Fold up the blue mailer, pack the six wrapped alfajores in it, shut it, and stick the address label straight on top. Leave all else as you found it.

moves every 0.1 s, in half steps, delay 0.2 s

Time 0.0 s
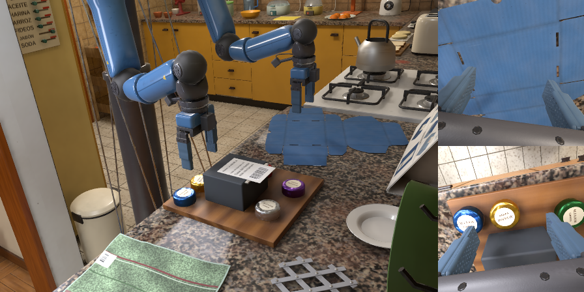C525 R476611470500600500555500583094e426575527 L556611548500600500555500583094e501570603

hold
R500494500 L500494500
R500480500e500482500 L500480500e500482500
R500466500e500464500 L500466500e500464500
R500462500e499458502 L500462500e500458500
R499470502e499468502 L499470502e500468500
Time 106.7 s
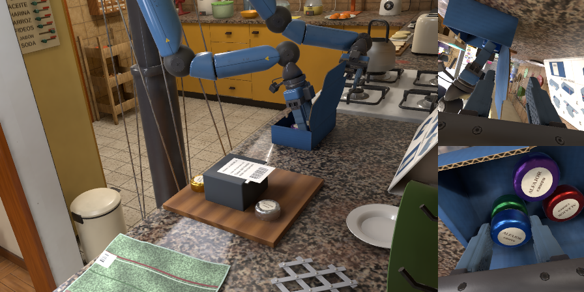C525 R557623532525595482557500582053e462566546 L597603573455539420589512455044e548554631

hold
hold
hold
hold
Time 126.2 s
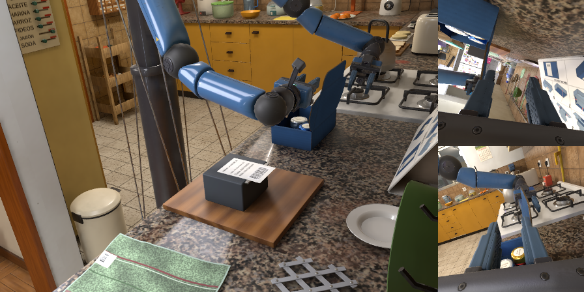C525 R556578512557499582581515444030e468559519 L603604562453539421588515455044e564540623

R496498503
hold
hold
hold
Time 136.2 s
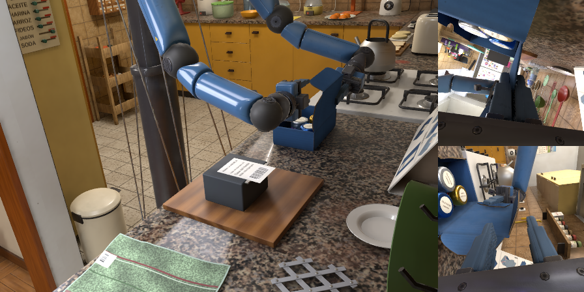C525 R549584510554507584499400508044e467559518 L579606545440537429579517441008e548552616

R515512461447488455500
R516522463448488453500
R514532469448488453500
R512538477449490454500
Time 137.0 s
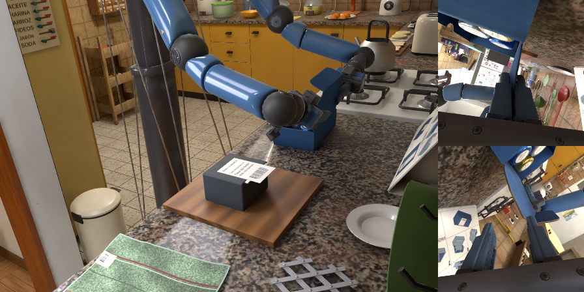C525 R556595495555535576434463565044e473553509 L579606545440536429579517441008e548552616

hold
hold
hold
hold
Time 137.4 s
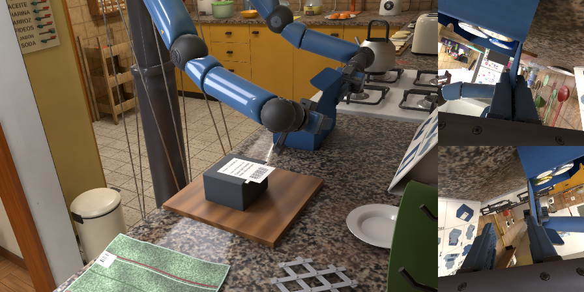C525 R557600493558539572427484567044e473553509 L579606545440536429579517441008e548552616

hold
R499498502
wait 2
R504500504
R525510522500496500500
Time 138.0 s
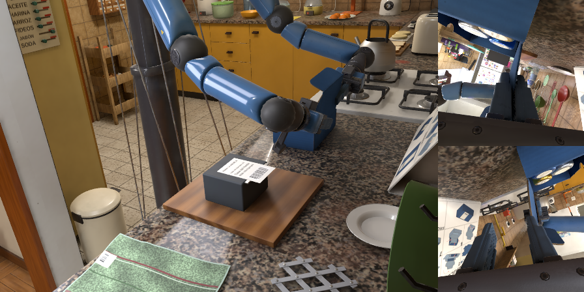C525 R557600493558539572428483567044e473553509 L579606545440536429579517441008e548552616

R540516536501494503500
R519510532501494503500
R490500520500496500500
R479496514501496498500
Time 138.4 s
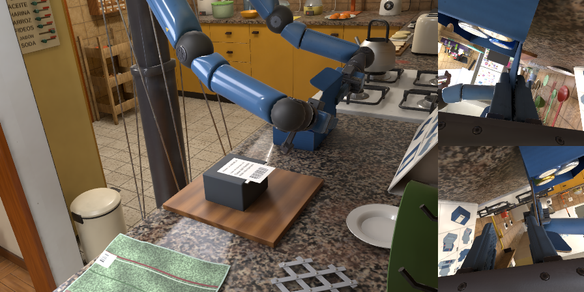C525 R561602498556539573426483565044e477551509 L579606545440537429579517442008e547552616

R484494514501496498500
R486496518500494500500
R488496523500494500500
R493498528502494501500
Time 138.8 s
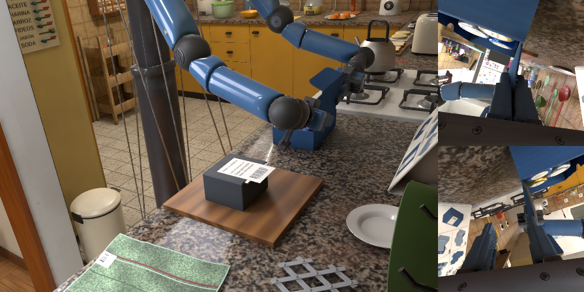C525 R559601502553539575424483563043e475553512 L578606545439536429579516441008e548552616

R496496529503492499500
R502496532501492498500
R504496536501492498500
R502496539501492498500
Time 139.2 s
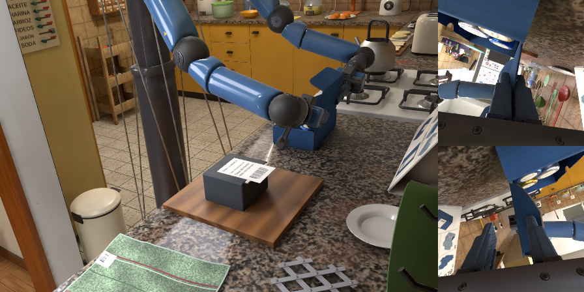C525 R557601506550538578421482559043e474555514 L579606545439536429579517441008e548552616

R502496539503494499500
R510498534502496501500
R520500526
R525502517
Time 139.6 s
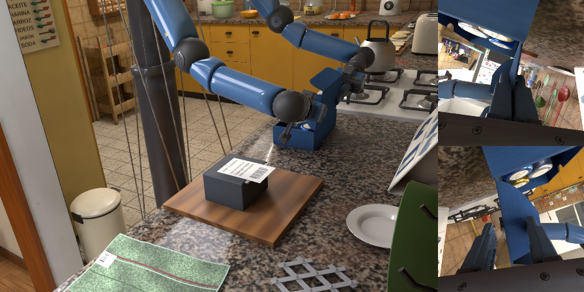C525 R558600515545537581418482554044e474556518 L579606545440536429579517441008e548552616

R524502510
R506498501
R485496495
R474498489
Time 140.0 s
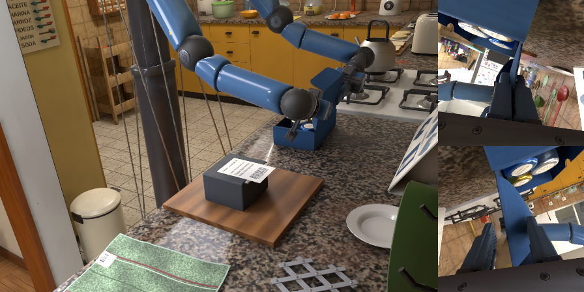C525 R563601518544537582417482553044e477555518 L579606545440536429579517442008e548552616

R477496488496498496500 L496498500499500497500
R482484495469480477500 L492498503491500487500
R486472506440462458500 L488500505484500474500
R483466516430454449500 L486500511479500467500
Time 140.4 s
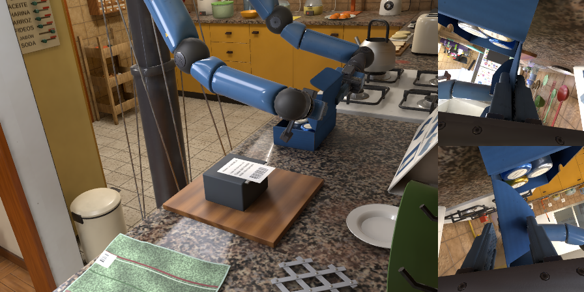C525 R558600516544539581416487552044e474557519 L579606545441537428580515442008e547552617

R477472524431456449500 L485502512476500463500
R471490526446468461500 L483504512473500460500
R469510525463484472500 L484506510474500458500
R471522521470492476500 L485508508474500458500
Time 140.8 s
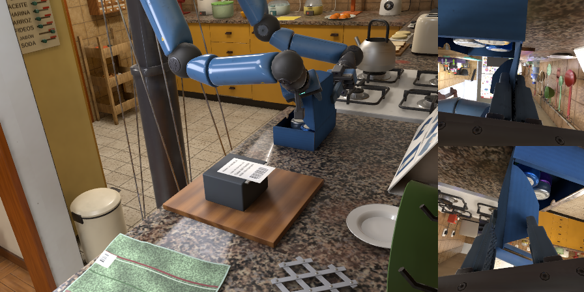C525 R554594519539563568409539516044e468561526 L576607547450538422580484441008e536559622

R475526519469494477500 L485508508473500460500
R478528518469494477500 L485510508475500460500
R480530517469496477500 L486512506473500460500
R482530513467500477500 L487516507473500460500
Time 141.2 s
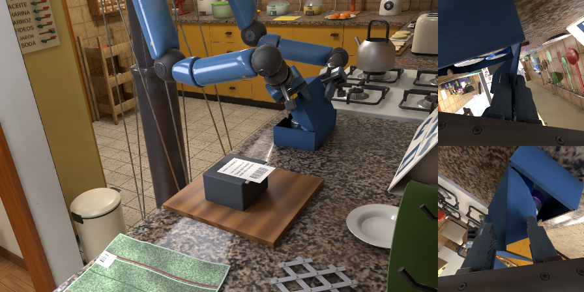C525 R548599524546571554417556497044e457566536 L572608549462536415569450448008e525564627

R485528512468502479500 L487514507476500463500
R490518506480502487500 L493510505486500479500
R495500502495502497517 L497504501495500493500
R487464491506510510500
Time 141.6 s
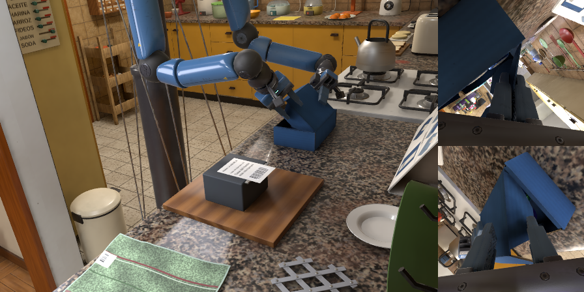C525 R544605527558573537427566482044e443568546 L570611551471529409551424460008e517566631

R479434489511522522500 L501502498
R491436518518536536500
R513452554523548548500
R533470577525552553500
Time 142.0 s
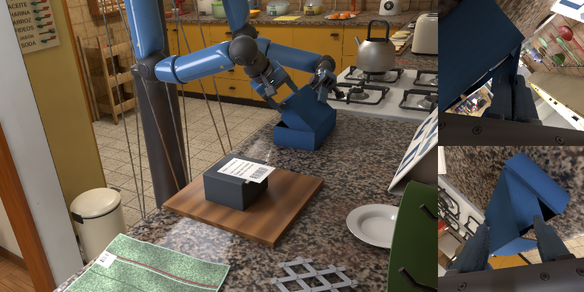C525 R541596526554577533419559494061e442568547 L570611551471529409550423460008e516566631

R541486588526554556500
R541506591526554556500
R542520586524550550500
R536532570516530531500
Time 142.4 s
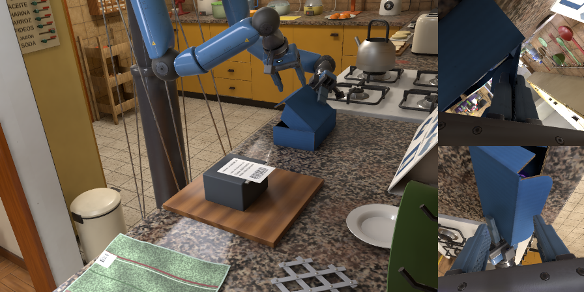C525 R546590540536588531409526532061e454567544 L570611551472529409550423460008e517566631

R530538551
R516526526
R505508507
hold
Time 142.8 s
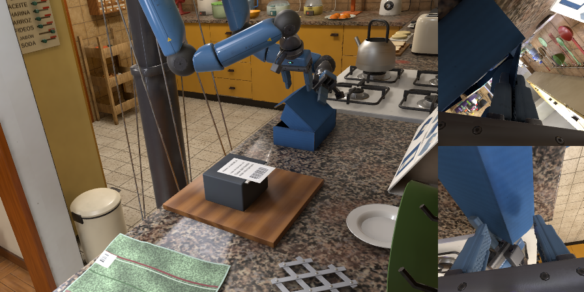C525 R555598557522592534416500554061e465565545 L570611551472529409550423460008e516566631

R501500498500500500500
R503502499
R505514503495500493500
R508526506488500483491 L501502498500500500514
